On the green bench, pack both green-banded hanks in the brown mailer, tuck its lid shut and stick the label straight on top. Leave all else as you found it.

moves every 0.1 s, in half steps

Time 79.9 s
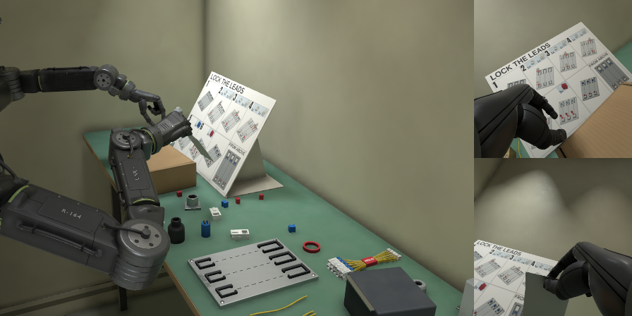C521 R467597543536549580559422521000t513535603i514543605m505538553r491536547l482535543e459618434 L440614613535592485409530472010t513477605i513445606m506463563r492466556l482468550e329587607

R421506625502494501500
R419508624502494501500
R417510623500494500500e462512635
R417510622500494500500e455504628
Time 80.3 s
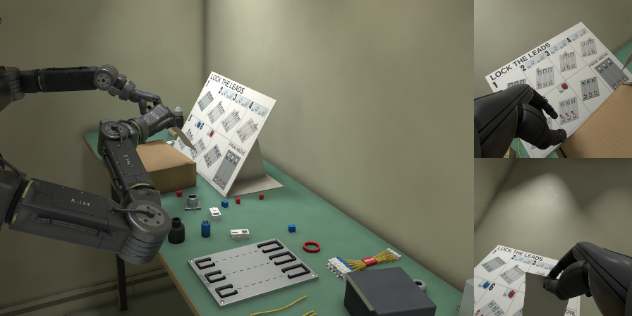C521 R456598561534548581559422522000t513535603i514543605m505538553r491536547l482535543e455620457 L440614613535592485409530472010t513477605i513445606m506463563r492466556l482468550e329587607

R416512619503494499500e448500624
R423512606e448498607
R433512589502496501500e455490588
R454508560e471484558
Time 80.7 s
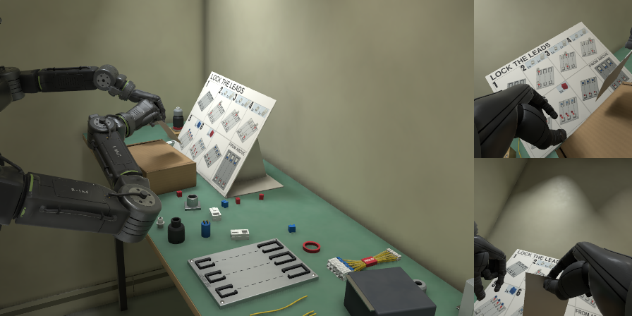C521 R442601582532548582558422523000t513535603i514543605m505538553r491536547l482535543e448620475 L440614613535592484409530472010t513477605i513445606m506463563r492466556l482468550e329587607

hold
hold
hold
hold
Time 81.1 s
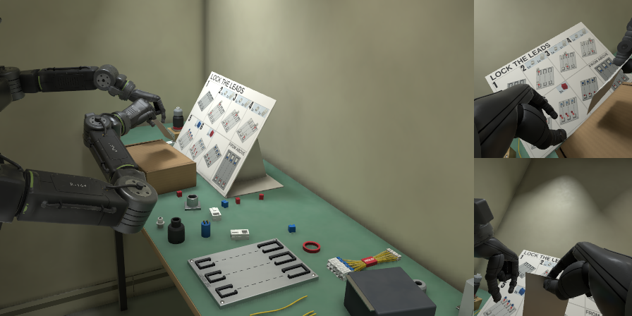C521 R439601586531548582558422524000t513535603i514543605m505538553r491536547l482535543e446618479 L440614613535592484409530472010t513477605i513445606m506463563r492466556l482468550e329586607

hold
hold
hold
R501498496
hold
hold
R499498496
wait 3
R500520500504502501500e500502500
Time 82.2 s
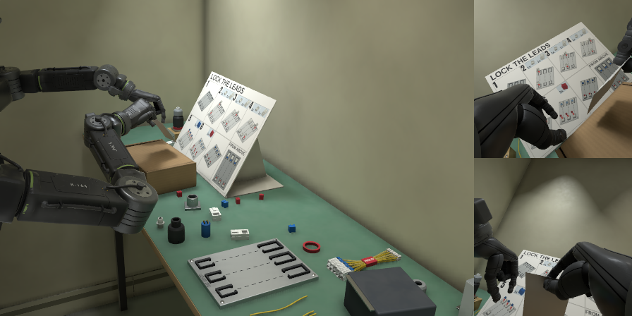C521 R439601586531548582558422524000t513535603i514543605m505538553r491536547l482535543e446618478 L440614613535592484409530472010t513477605i513445606m506463563r492466556l482468550e329586607

R502542501507504505500e498504499
R502552501507506505500e498504499
R501550498e498504499 L502498494
R494544494504502499500e497510497 L512506479
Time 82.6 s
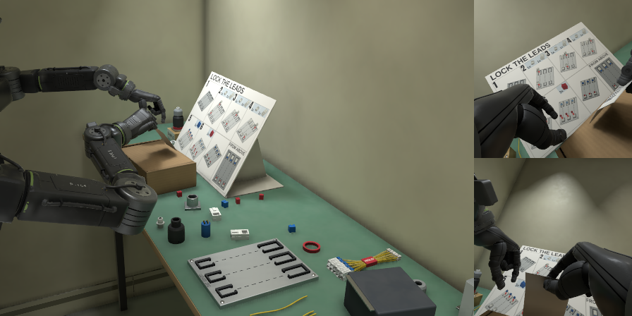C521 R440609586532546583560423520000t513535603i514543605m505538553r491536547l482535543e446619478 L440614613535592484409530472010t513477605i513445606m506463563r492466556l482468550e329586607

R487542489503500497500e496518494 L525516458
R478544484505500493500 L541526438
R473546480508500490500e483544488 L550532424
R469552479508500488500e474560484 L550536422
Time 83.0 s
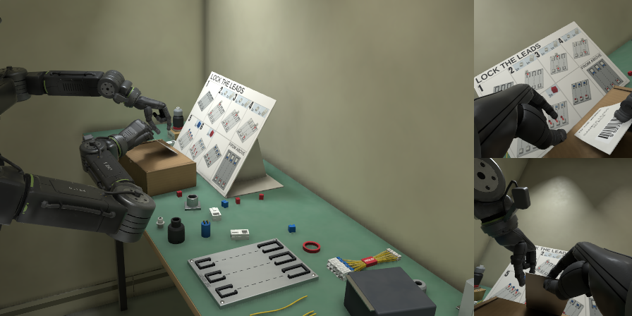C521 R437616584534542584557420517000t513535603i514543605m505538553r491536547l482535543e445623477 L447618605535592485409530472010t513477605i513445606m506463563r492466556l482468550e334587608

R471554479508500488500e466568482 L543536430
R476556483508500488500 L530538449
R481552487508500490500t500506498i502492497 L518538468
R486538491505500491500t500502499i501497499 L508536484
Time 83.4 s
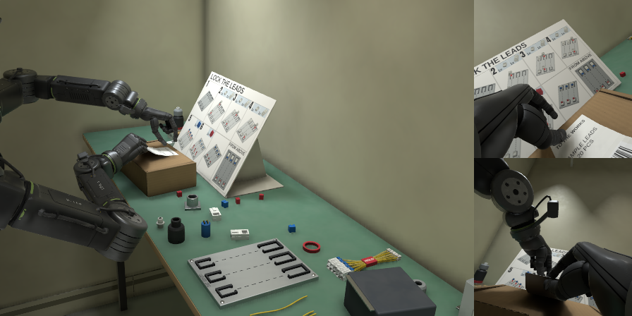C521 R433624582536536586552416514000t513535603i514543605m505538553r491536547l482535543e440632474 L452624597535592484409530472010t513477605i513445606m506463563r492466556l482468550e340588608

R492520493t500499500i500501500 L503534492
R492506493t500498500i499501500 L499524496
R489498490t500498500i499502500e491516495
R480494485t500497500i499503500e484526492
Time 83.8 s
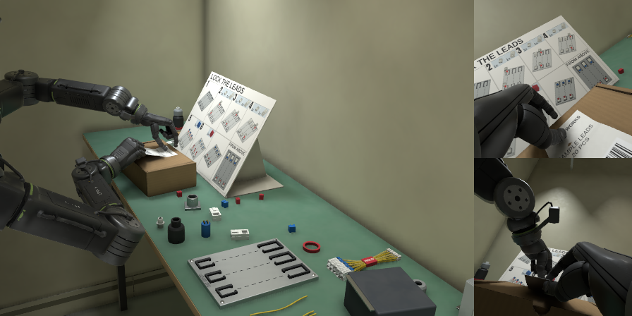C521 R432626581537535586551415513000t512532604i514545605m505538553r491536547l482535543e439634473 L452628596535592484409530472009t514476604i513445606m506463563r492466556l482468550e341589608

R471492479t501494500i499507500m500500501r500499501l500500501e480530491
R466490476t501492500i499507500m500500503r500498503e480528491
R466490476t501492500i499506500m500499503r500499505l500499503e482526492 Lt498502501
R474492483t501496500m500499506l501497504 Lt497503501
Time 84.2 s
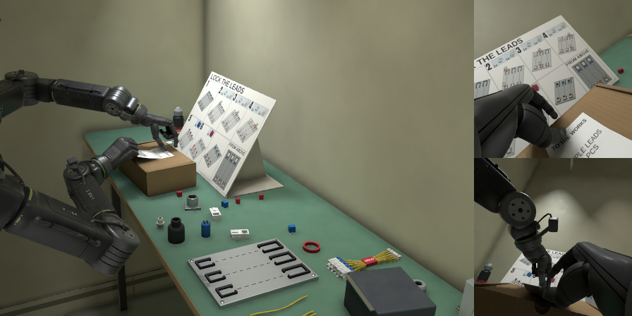C521 R428625578537535586551415513007t513525604i513551605m506537555r491534549l481535544e436639471 L452628596535592484409530472008t514475604i513445606m506463563r492466556l482468550e341589608

R487496489t500500501r500500502l501498505
Rr500501503 Lt497505501
Rm500500502
Rm500500502r500500502l500500501 Lt496505500
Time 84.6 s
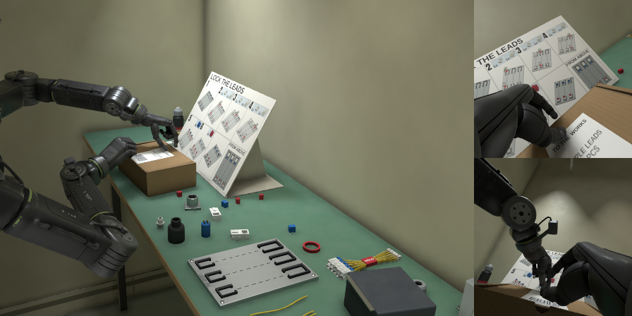C521 R426624577537535586551415513008t513524605i513553605m506536560r491535553l482532549e435640471 L452628596535592484409530472008t514475604i513445606m506463563r492466556l482468550e341590608

Rr500500501l500500501 Lt496506500
Rm500500502
Rr500499501 Lt496506501
R498500499
Lt495506501
Rr500500501 Lt495507501
R500498500
hold
Lt495508501
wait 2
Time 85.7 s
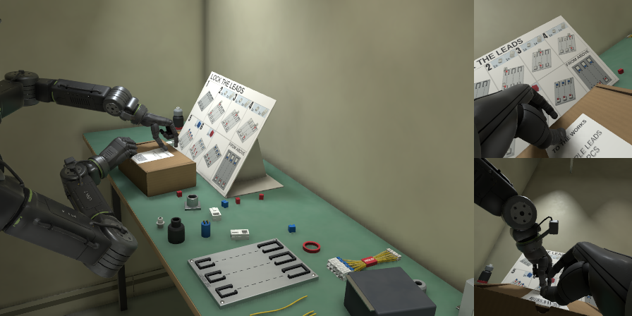C521 R426624577537535586551415513007t513525605i513553605m506536563r492534556l482532550e435640471 L452628596535592484409530472009t513476604i513445606m506463563r492466556l482468550e341590608

R496484480t500494500i500506501e491516484 L491490495t495508501
R498468457t500489500i500512501e496522469 L481478489
R516450429t500484500i500516500e517516446 L471482481t495508501
R537440411t500483500i500517500e539500431 L464492475t500502500
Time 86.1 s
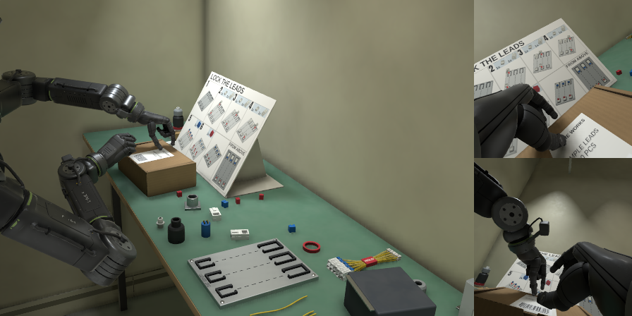C521 R426621573536536586551415514022t513515605i513564606m506536563r492534556l482532550e435642467 L450626596535592484409530472016t509483605i513445606m506463563r492466556l482468550e339589608

R563440399e556484413 L470508477t503496500
R577444394e563474399 L480520485t504494500
R588450393e562466388 L489518490
R589456396e556462382 L494510494t502497499
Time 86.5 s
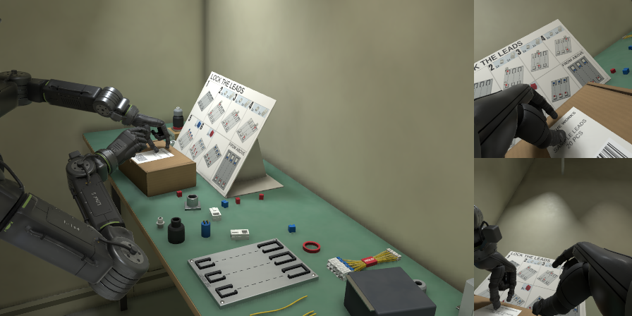C521 R439611555536536586551415514040t512503605i513575606m506536563r492534556l482532550e444640453 L446628593535592485409530472010t511477605i513445606m506463563r492466556l482468550e336590608

R581464407e544462392 L492494493
R567472424e532468409 L489480490
R543480449 L480480485
L472492482
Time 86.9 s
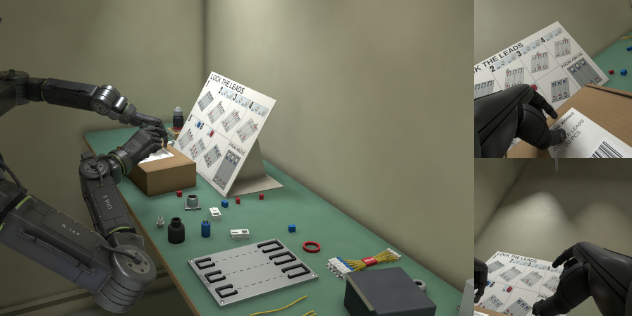C521 R449607544536535586551415514040t512503605i513575606m506536563r492534556l482532550e450634437 L444626591535592485409530472010t513477604i513445606m506463563r492466556l482468550e334589608

L474510483
R501498496 L482520490
L492518493
L496506494
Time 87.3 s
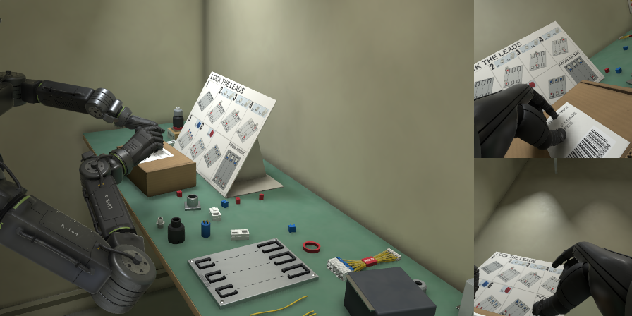C521 R449607543537535586551415513040t512503605i513575606m506536563r492534556l482532550e451634436 L441628590535592484409530472009t513476604i513445606m506463563r492466556l482468550e331590607

L493490491
L487478489t500501501
L478480484
L471492481
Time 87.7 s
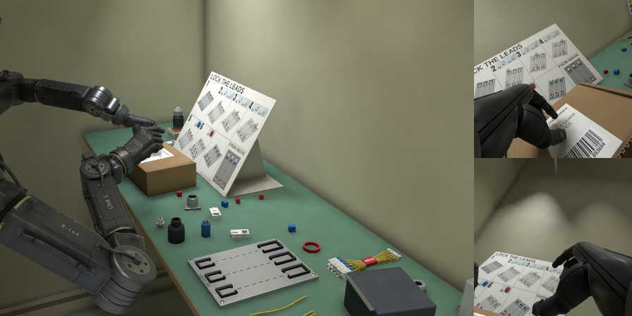C521 R449607543537535586551415513040t512503605i513575606m506536563r492534556l482532550e451634436 L439626588535592485409530472010t512477605i513445606m506463563r492466556l482468550e330590607

R499498497 L474508483
L481520487
hold
L496510494
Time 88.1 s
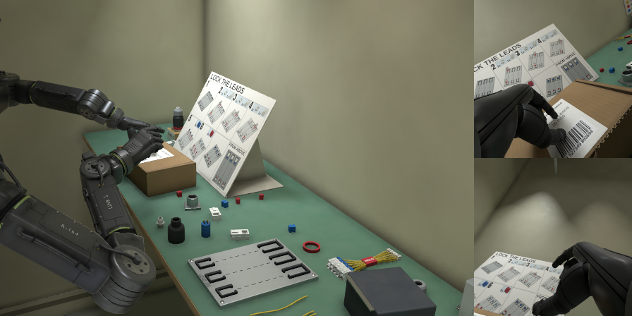C521 R449607543537535586551415513040t512503605i513575606m506536563r492534556l482532550e451634436 L436628587535592485409530472010t513476605i513445606m506463563r492466556l482468550e327590607

L494490494
L489478490
L482480485t500502500
L475492481
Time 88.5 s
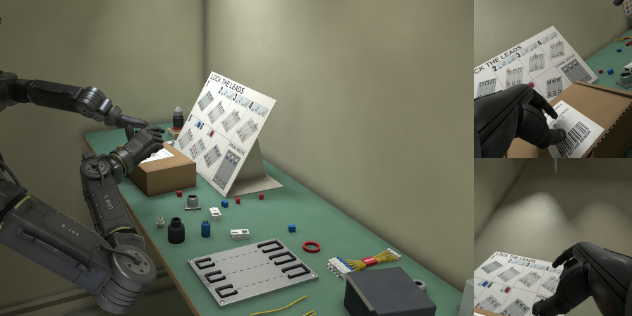C521 R449607544537535586551415513040t512503605i513575606m506536563r492534556l482532550e451634436 L435626586535592485409530472010t512477605i513445606m506463563r492466556l482468550e326590607

L476510483
L483520488
L492518493
hold
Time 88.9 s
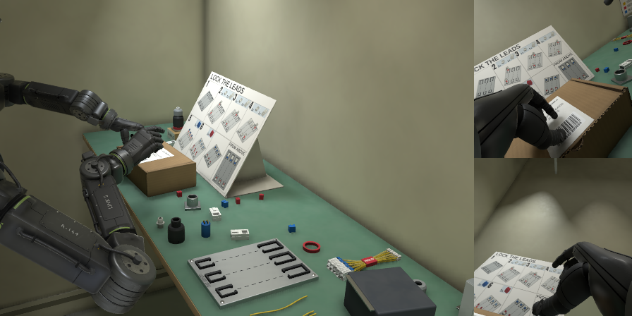C521 R449607543537535586551415513040t512503605i513575606m506536563r492534556l482532550e451634436 L432628584535592485409530472010t512477604i513445606m506463563r492466556l482468550e323591606

hold
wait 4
R501500496 Lt501502501
hold
hold
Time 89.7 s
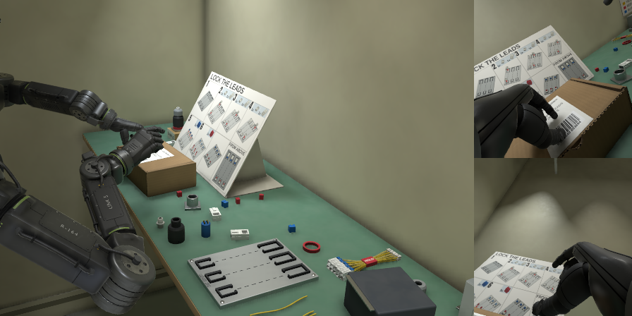C521 R449607543537535586551415513040t512503605i513575606m506536563r492534556l482532550e451634436 L432628584535592485409530472009t512476604i513445606m506463563r492466556l482468550e323591606

Lt501503501
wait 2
L501478498t501508501i500495500
L497454501t501516500i500490499
L483432517t501522499i500485499
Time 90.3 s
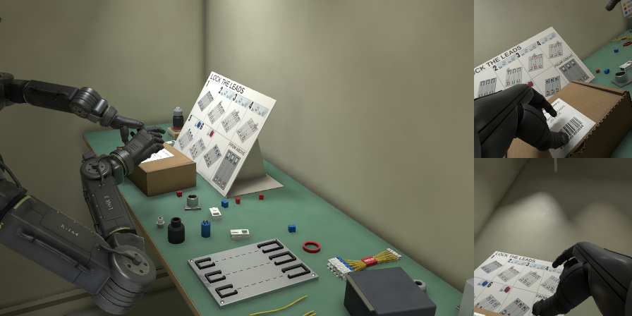C521 R450607543537535586551415513040t512503605i513575606m506536563r492534556l482532550e451634436 L432625584535592484409530472022t513486605i513439605m506463563r492466556l482468550e323590606

L462422537t500516499i500484500
L442424558t499508499
L428428574t499502500i500494500
L423432581
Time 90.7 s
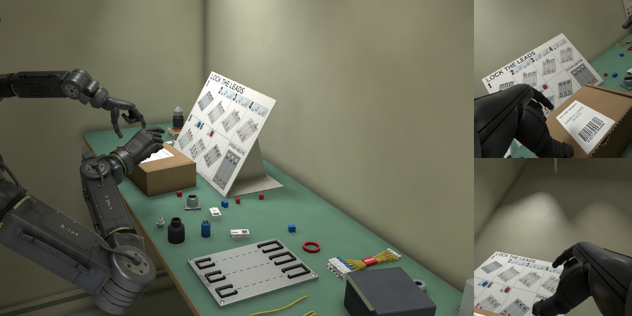C521 R449607543537535586551415513040t512503605i513575606m506536563r492534556l482532550e451634436 L425615592535592485409530472040t513497604i513425605m506463563r492466556l482468550e314589604

L423434581
L431442571
L444454557
L465470534
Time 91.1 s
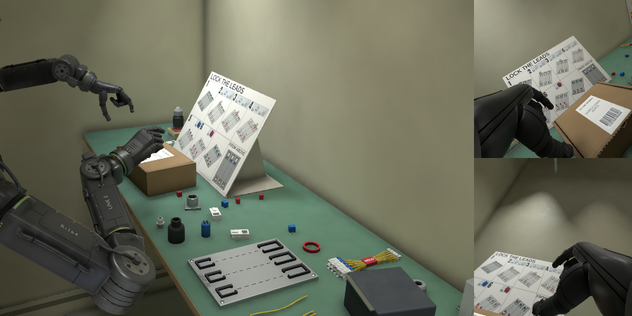C521 R449607543537535586551415513040t512503605i513575606m506536563r492534556l482532550e451634436 L413605605535592484409530472041t513497604i513424605m506463563r492466556l482468550e304589599

L481484517
hold
hold
hold
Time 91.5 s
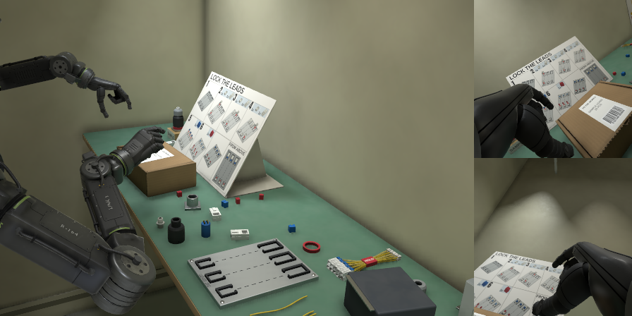C521 R450607543537535586551415513040t512503605i513575606m506536563r492534556l482532550e451634436 L412604606535592484409530472041t513497604i513424605m506463563r492466556l482468550e303589599

hold
hold
hold
hold
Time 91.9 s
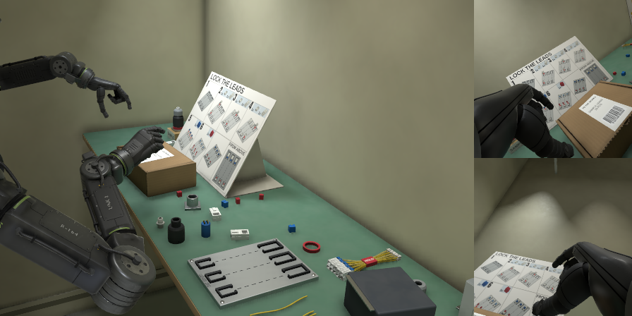C521 R450607543537535586551415513040t512503605i513575606m506536563r492534556l482532550e451634436 L412604606535592484409530472041t513497604i513424605m506463563r492466556l482468550e303589599

hold
hold
hold
hold
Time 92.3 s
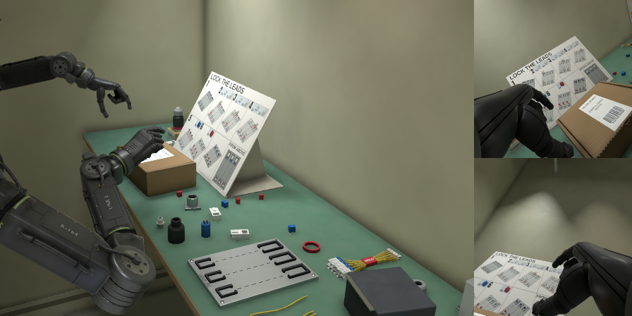C521 R450607543537535586551415513040t512503605i513575606m506536563r492534556l482532550e451634436 L412604606535592484409530472041t513497604i513424605m506463563r492466556l482468550e303589599

done
